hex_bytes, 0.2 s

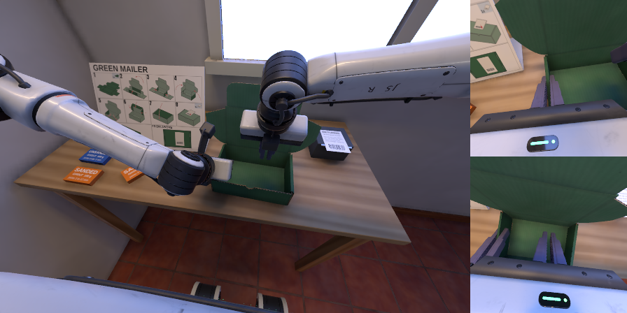R 90 332 319, 8 93 35, 98 -1 -20, 9. L -51 393 343, 15 70 70, 98 0 -21, 8. Base. Head 8 47. Camera 1245, 0 73 68, 100 0 0

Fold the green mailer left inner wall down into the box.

81F5838058026597FFFFF7FE8078048027EF7ECF0E800800800800800
